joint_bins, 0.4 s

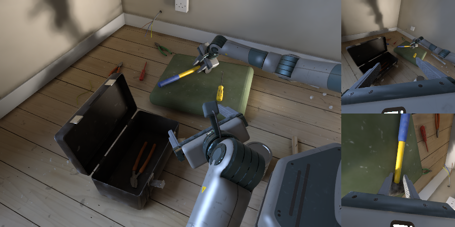R joints 49 43 -32 52 -145 60 -62, 798 -651 121, 50 -29 -82, 71 -41 58, 37. L joints 76 54 -46 143 76 -67 -122, 502 98 517, 53 -68 -51, -63 -71 31, 128. Torso joints 23. Camera 337 553 1023, 33 -63 -70, -89 -45 -1

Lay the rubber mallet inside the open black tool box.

132 123 126 111 128 118 122 68 128 128 128 128 128 128 128 255 128
